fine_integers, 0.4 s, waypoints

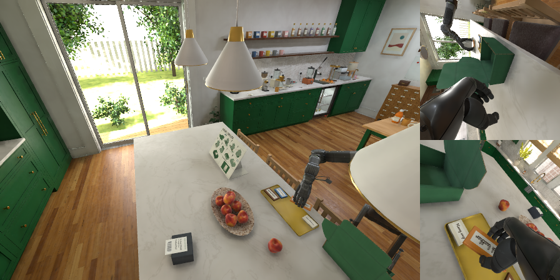R 483 -419 109, 0 0 -100, 97 24 0, 45, tips 16 17 124, 20 76 126, 4 76 126, -13 75 122, -28 72 109. L 627 135 124, 69 -21 -69, 30 95 0, 31, tips 15 -24 125, 21 -70 126, 4 -70 125, -13 -70 122, -27 -72 109. Base. Camera 1397 -211 1042, -53 -66 -53, -77 63 -1
48334,-41908,10861,-19327,-24751,12,4454,1602,1658,12440,2047,7624,12569,358,7601,12568,-1274,7539,12156,-2778,7224,10917,62674,13483,12389,3558,23098,-1462,3095,1492,-2389,12475,2067,-6970,12583,396,-6999,12522,-1296,-7026,12175,-2719,-7201,10895,0,0,0

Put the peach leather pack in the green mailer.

47689,-36523,11283,-14997,-27581,42,2964,1502,3858,11940,2018,6283,12351,390,6908,12425,-1242,7206,12105,-2770,7210,10916,62676,13455,12395,3559,23098,-1466,3095,1507,-2390,12479,2070,-6965,12585,399,-6983,12517,-1293,-6991,12173,-2711,-7156,10893,-12,-11,-1
